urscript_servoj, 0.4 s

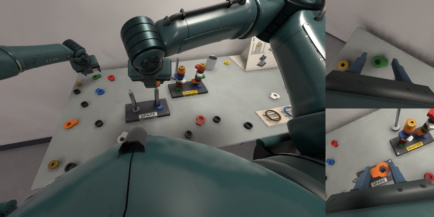R joints 106 21 -92 122 72 -98 -70, 418 -44 170, 56 -11 -82, -18 -98 1, 50. L joints 96 25 -121 53 -99 47 57, 724 280 44, 55 17 -81, 29 -96 0, 67. Torso joints 356. Base. Head -11 53. Camera 101 -15 425, 58 -12 -80, -20 -98 0
servoj([1.8451, 0.3587, -1.6106, 2.1273, 1.2499, -1.7090, -1.2229]) # right
rq_move(140) # right
servoj([1.6784, 0.4288, -2.1071, 0.9299, -1.7199, 0.8269, 0.9903]) # left
rq_move(100) # left
set_torso([0.356])
set_base([0.000, 0.000, 0.0000])
set_head([-0.1990, 0.9315])

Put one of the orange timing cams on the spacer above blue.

servoj([1.8032, 0.3650, -1.6546, 2.1464, 1.1859, -1.6827, -1.2059]) # right
rq_move(162) # right
servoj([1.6794, 0.4286, -2.1083, 0.9320, -1.7217, 0.8270, 0.9935]) # left
set_base([0.000, 0.000, 0.0001])
set_head([-0.2005, 0.9293])
